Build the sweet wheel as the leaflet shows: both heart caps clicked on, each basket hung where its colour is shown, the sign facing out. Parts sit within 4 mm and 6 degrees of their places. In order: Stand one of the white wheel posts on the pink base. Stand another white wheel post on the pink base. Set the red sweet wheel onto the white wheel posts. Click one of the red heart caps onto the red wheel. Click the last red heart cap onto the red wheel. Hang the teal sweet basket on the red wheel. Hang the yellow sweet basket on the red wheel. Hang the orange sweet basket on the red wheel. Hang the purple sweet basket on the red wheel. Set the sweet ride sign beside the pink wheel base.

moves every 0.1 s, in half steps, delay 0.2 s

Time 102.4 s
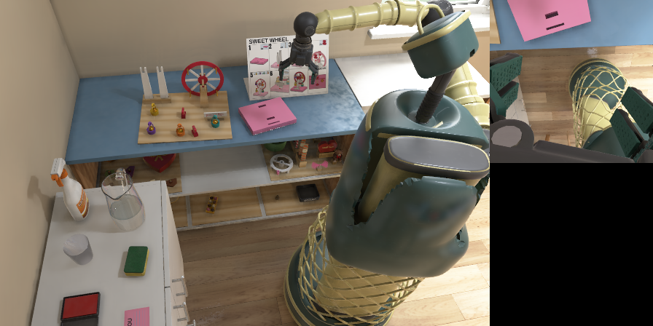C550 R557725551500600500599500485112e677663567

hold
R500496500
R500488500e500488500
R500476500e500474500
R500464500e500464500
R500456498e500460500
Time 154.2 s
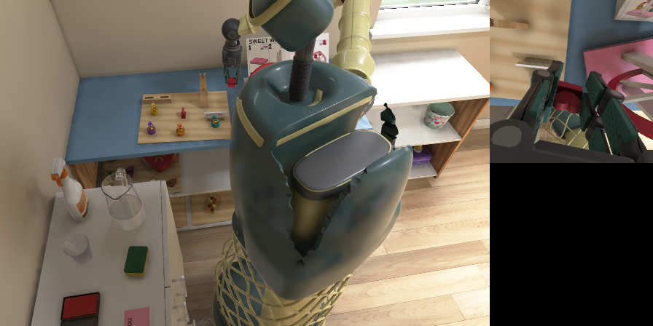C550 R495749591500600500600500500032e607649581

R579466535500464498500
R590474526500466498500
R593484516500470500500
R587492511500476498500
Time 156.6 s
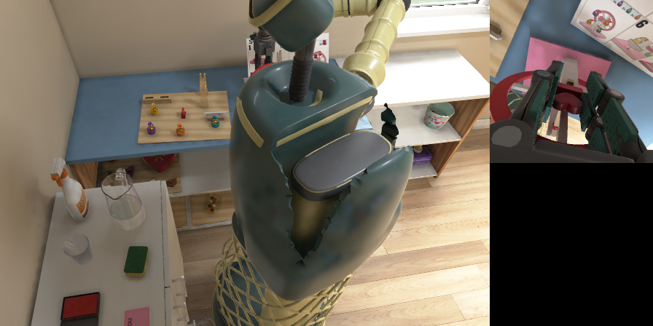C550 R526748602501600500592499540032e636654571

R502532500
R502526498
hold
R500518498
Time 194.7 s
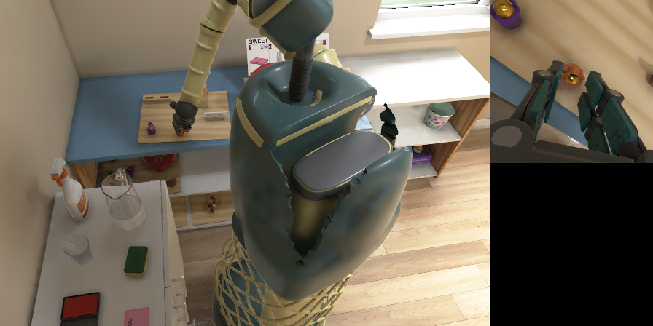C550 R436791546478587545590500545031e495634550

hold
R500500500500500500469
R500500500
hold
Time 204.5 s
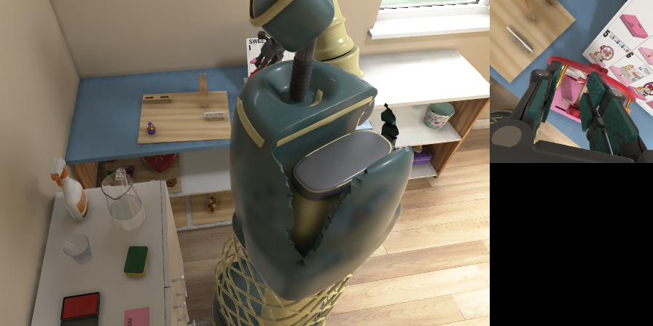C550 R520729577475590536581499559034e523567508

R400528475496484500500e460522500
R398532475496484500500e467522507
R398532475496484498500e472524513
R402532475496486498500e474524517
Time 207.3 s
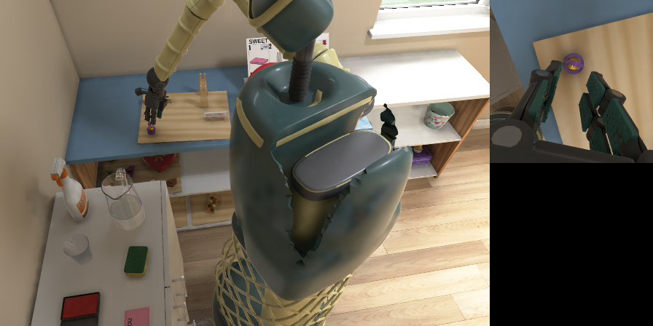C550 R407778550476597510542500591034e491624541

R498516504
R495534508500502500497
R493544507
R491540505
R492532503
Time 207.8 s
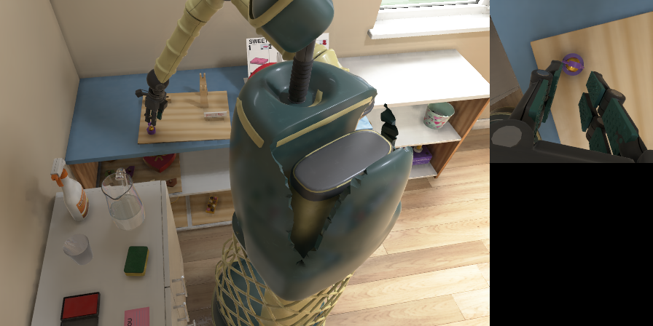C550 R406783551476597510542501591031e488629541

R494524501e492522503
R496514502
R498506502
hold
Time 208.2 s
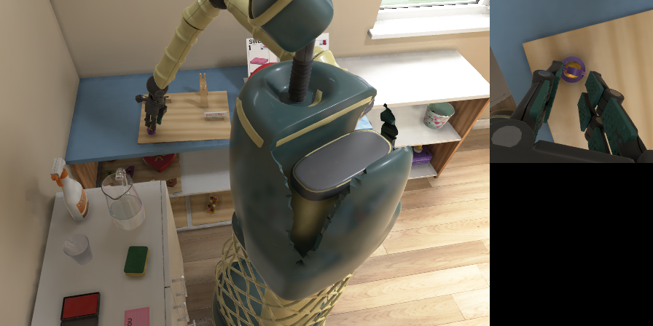C550 R405789552476597510542501591031e486634542

hold
hold
R500500498500500500469
R500500500
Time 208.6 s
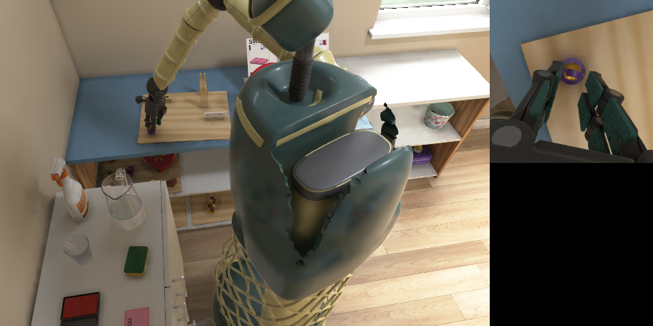C550 R404790552476597511542500591031e486634542

hold
hold
hold
Re509508513
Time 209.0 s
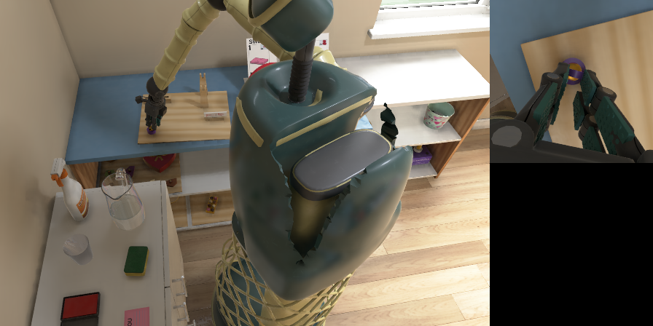C550 R404790552476597511542500591018e486635542

R500500498e523516531
Re528520537
Re528524537
Re532528540
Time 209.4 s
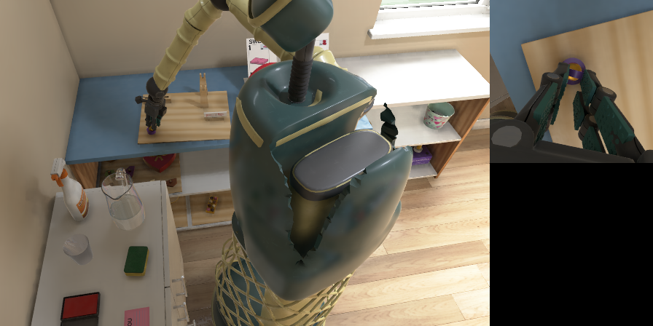C550 R404790552476597511542500591018e490637547

R504490500e529510529
R510472501e523486515
R528458501500504500500e524458505
R554452502500508498500e530438499
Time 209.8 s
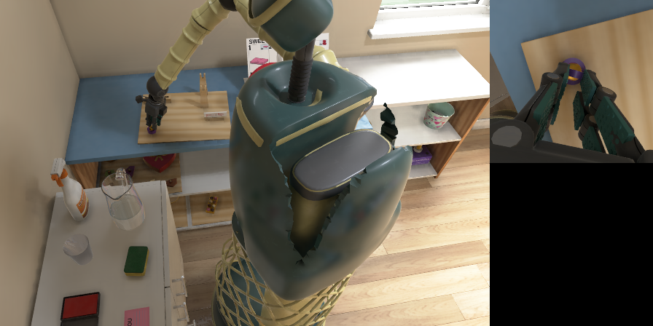C550 R405787552476597511542500591018e496638552

R576450502500510500500e535424494
R588452501500514500500
R596458502498518498500
R600468503498522498500e527426475
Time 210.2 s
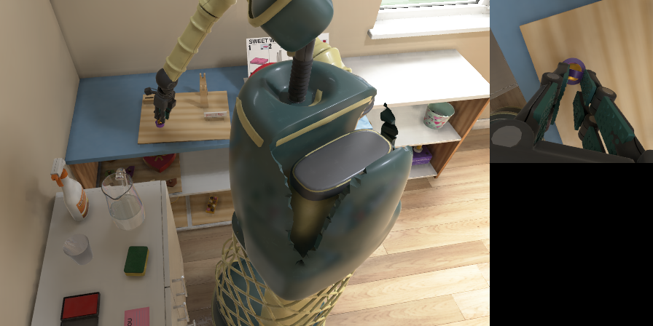C550 R421777552476596513549500587018e502621550

R604472505500526498500e538438488
R606472503500526498500e548448499
R606472503498526498500e554452502
R606474503498526498500e561458509
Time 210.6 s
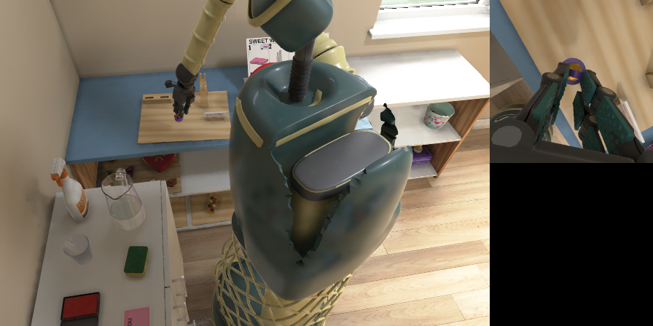C550 R443770553480596517564500577018e510607547

R602474503500524498500e571464518
R602474505500524498500
R604474505500524498500
R604472503500522500500
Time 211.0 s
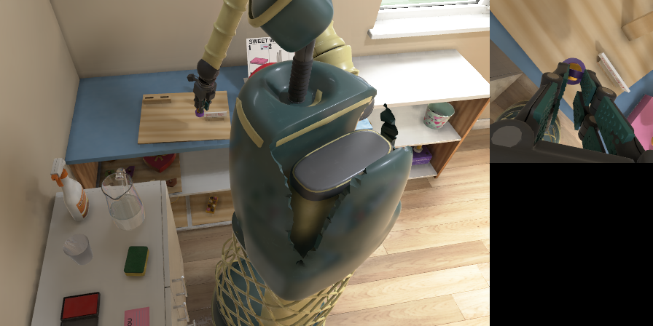C550 R466763554483597520577500563018e526599550

R604474501500520500500
R607478499500520498500
R605480499498518498500e586478507
R604476501498516498500e589472498
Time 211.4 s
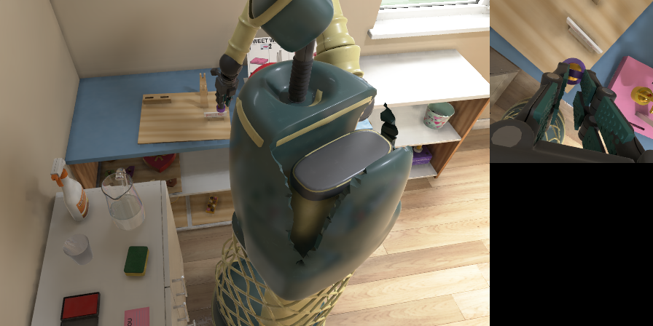C550 R489758555486596523586500550018e548594556

R602466509500514498500e592466486
R596460520500510498500e588456471
R587454530500506498500e573446456
R577452534e554442444
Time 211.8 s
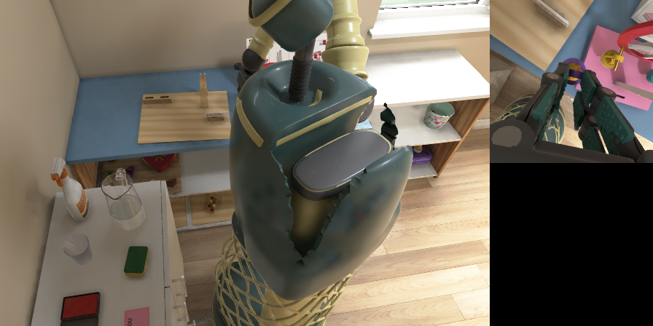C550 R511750557489597523591501542018e570587553

R559456534e530446445
R541466529e507456452
R524478523502502498500e493472467
R508490515e490486483
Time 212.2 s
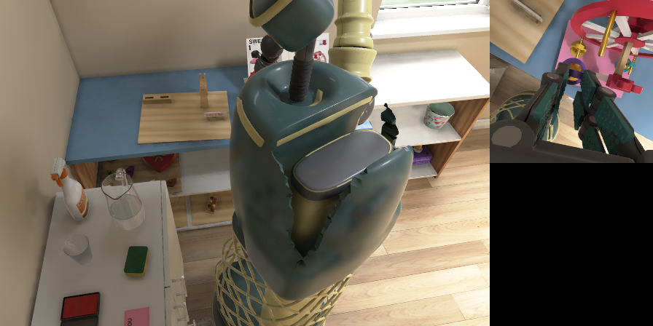C550 R525741564489597523591501541018e579576543

R501498508500500498500e490496495
Re496500500
hold
hold
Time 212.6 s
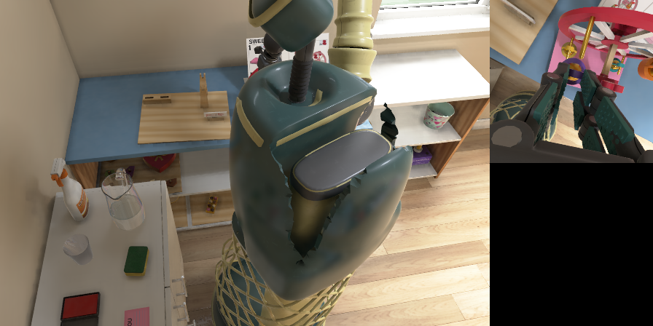C550 R526740566490597524592500540018e578574540

R495498506
R493496511502500500500
R492498515
R492500515
R492500519
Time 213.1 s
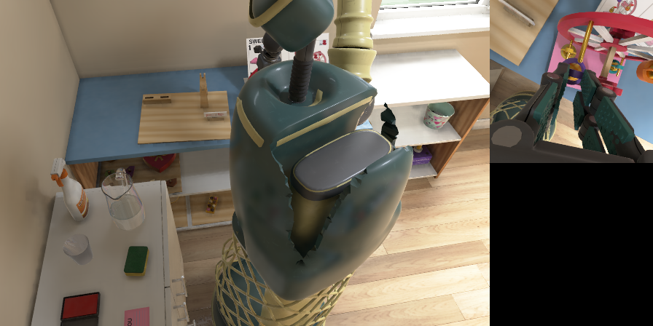C550 R525740568490596524592499540018e577574540

R490498521
R490498521e474496495
R492500519e478498498
R494500517e484500498
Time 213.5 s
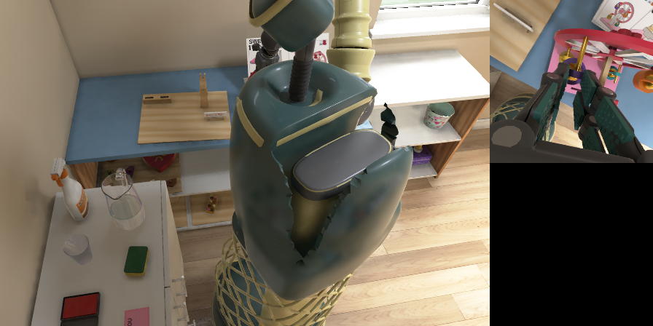C550 R523740572490597524592499540018e571573539

R495500512e488500499
R497500506e494500501
R498500502e498500502
Re500502500
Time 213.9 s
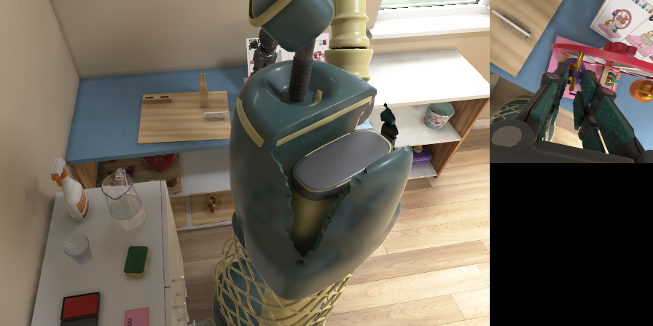C550 R522740575490597524592499540018e568574539

hold
hold
hold
R500500498500500500516
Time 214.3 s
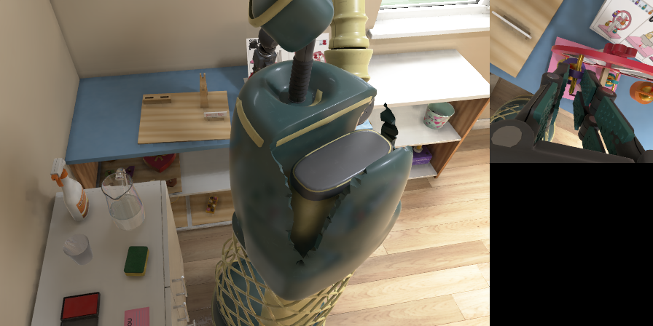C550 R522741576490596524592499540018e568574539

hold
hold
hold
R500488498
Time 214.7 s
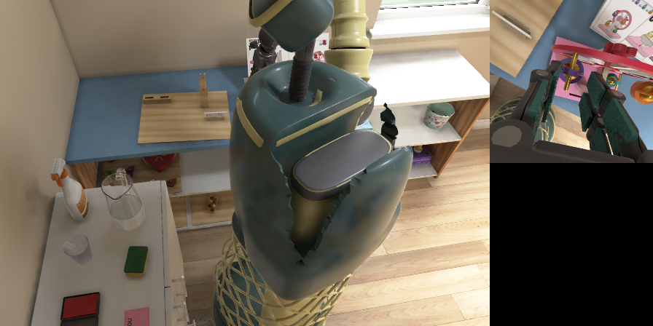C550 R522741575490596524592500540034e569574539

R503470492e484470462
R491462487498498500500e498470464
R472468483494492497500e537492494
R458476483490486495500e568516525
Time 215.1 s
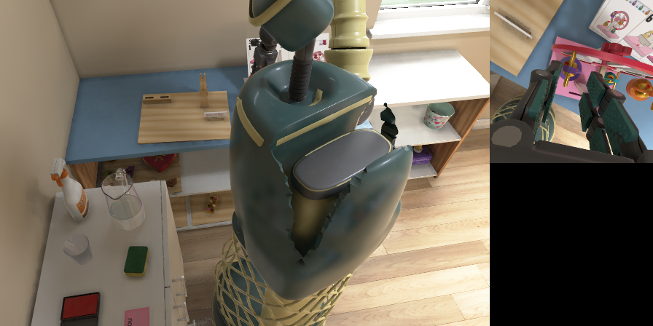C550 R521735574490597524591500540034e567569534

R441490486487478493500e573542554
R427500486483474492497e553560572
R423514490481470490500e520572579
R424528496483468488500e488576577
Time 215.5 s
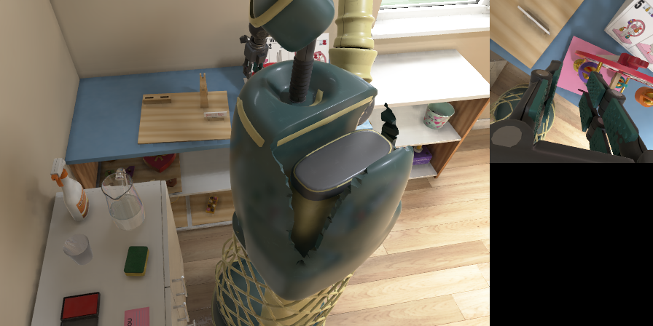C550 R509732570492599513584499554032e580577543

R429542502483470488500
R433546507483470488500
R437546507485470486500
R437544505488470485497
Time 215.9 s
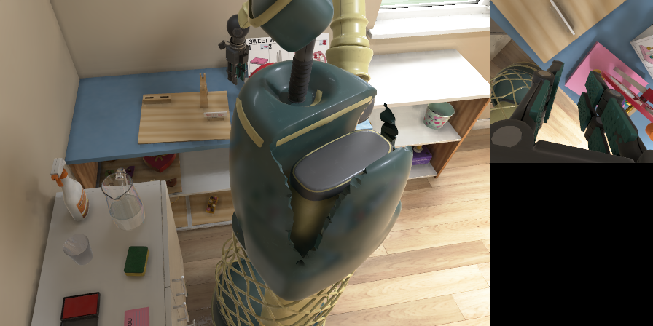C550 R493740571501600499569500572031e573594559

R437542503488470485500
R437542503490470483500e420566530
R439544505492470483500
R441544506492470483500
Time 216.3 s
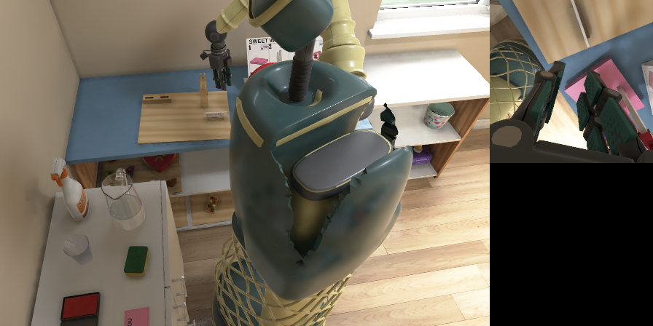C550 R479750572516598491550500586028e556608567

R441544506492470481500
R443546506494470481500
R443548506496470481497
R447550508496468479497e405570490
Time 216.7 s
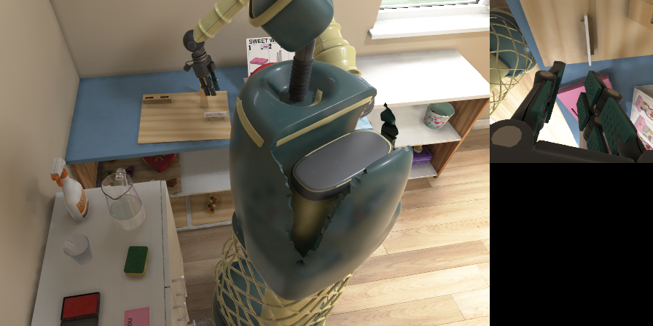C550 R466760573532594490529500596028e535622569

R451554509498468480500
R457558509500470480500
R467560508500472480500
R479560506502472482500
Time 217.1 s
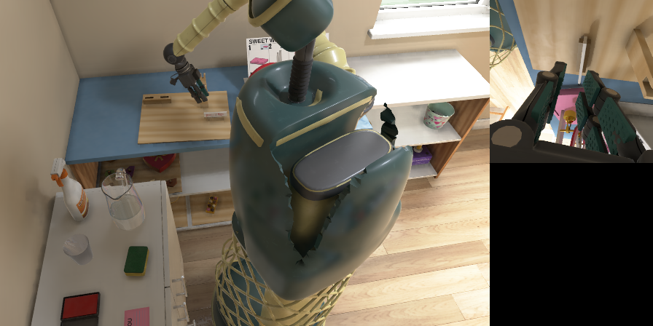C550 R456772575548588497506501600025e514638565

R497554508503478486500e457550485
R510544505503488492500
R514526503
R508512501502498500500
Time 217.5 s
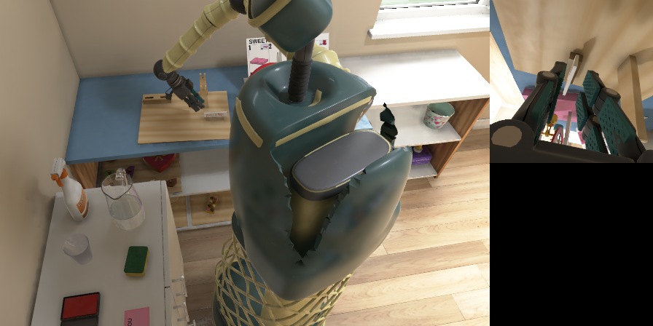C550 R454784576557582505491501600025e504649562

hold
hold
R502498502
hold
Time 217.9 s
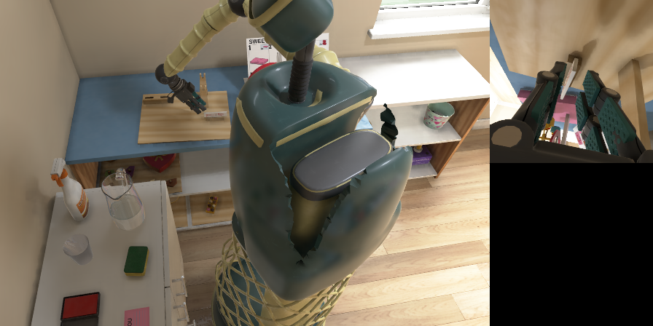C550 R454785576557582506490500599025e503650562

R502500500
hold
hold
hold
hold
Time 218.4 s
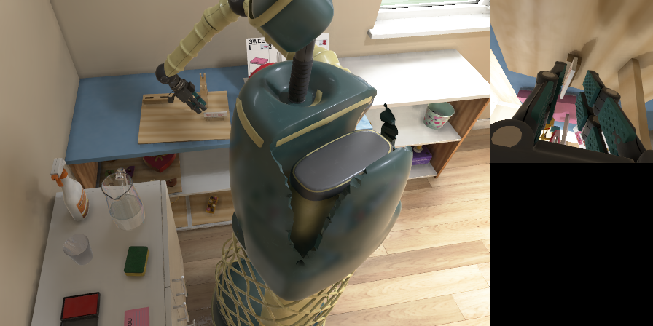C550 R455785577557582506490500599025e504650562

R508512499
R514526500500500500497
R518532500500500500497
R518528502
R514522500
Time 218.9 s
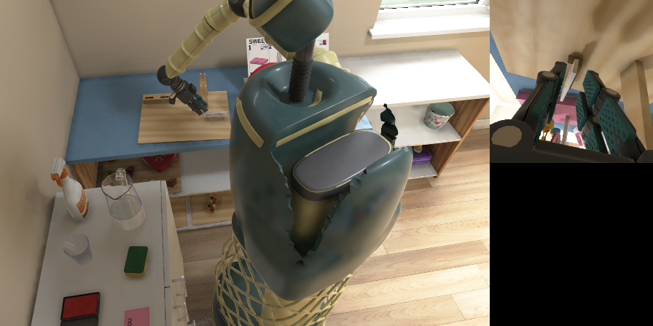C550 R457789577557582506490500599022e504652563

R510518499
R508512501
R506506501
hold
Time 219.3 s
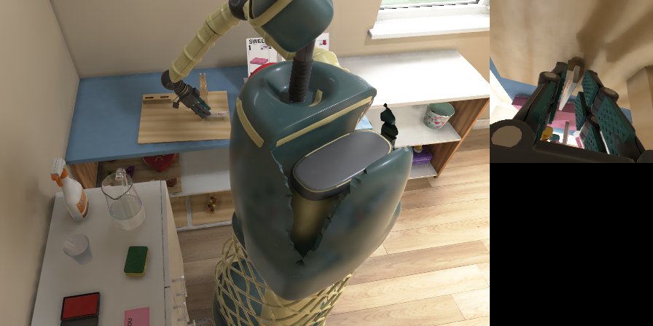C550 R460794577557582506490500599022e504654563

R500500500
R500500500500500500478
hold
hold
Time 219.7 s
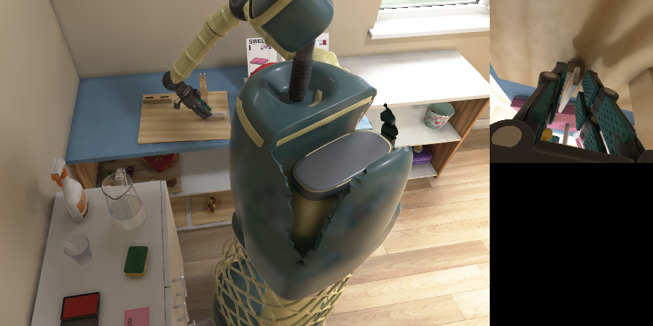C550 R461795577557582506490500599022e504654563

hold
R500496500e506502505
R500478500e510488505
R504460498
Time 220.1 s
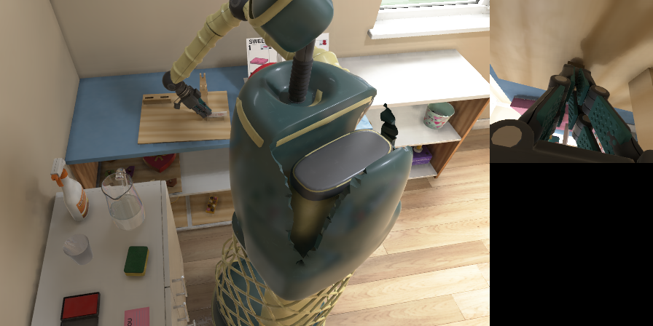C550 R461795577557582506490500599005e505655564

R517448490
R538446482
R563450475e543436509
R584458467e553438512
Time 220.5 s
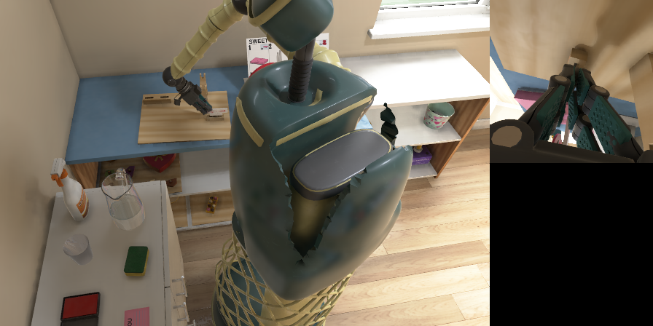C550 R463786576557582507489499599005e509644564

R593468462e557442512
R595476462e553450510
R598482464500500498500e548454505
R602488467500498496500e544458503
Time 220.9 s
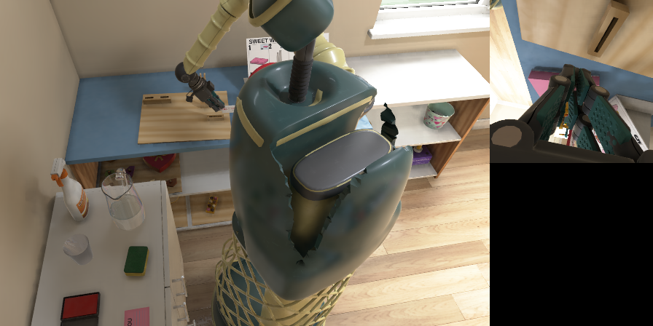C550 R482777569556582507489499599005e521631566

R604494471502494496500e534464500
R603502475506488497500e521468494
R603508481513482495500e501472488
R602516487515478494500e482484484
